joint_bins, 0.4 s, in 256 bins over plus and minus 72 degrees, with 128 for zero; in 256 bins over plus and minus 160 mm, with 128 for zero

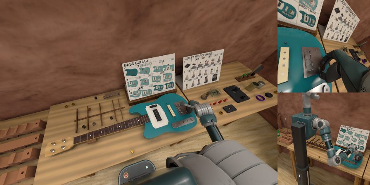R joints -25 31 24 104 17 -59 33, 354 -483 76, -1 1 -100, 76 -65 -1, 24, tips 14 27 124, 24 66 125, 6 66 125, -10 42 57, -22 41 51. Torso joints 857. Base. Head -17 53. Camera 121 -27 771, 58 -18 -80, -30 -95 0

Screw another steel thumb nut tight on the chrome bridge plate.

107 166 118 113 205 168 58 66 129 127 128 128 128 128 128 128 128 129 127 130 129 127 131 128 128 128 128 128 128
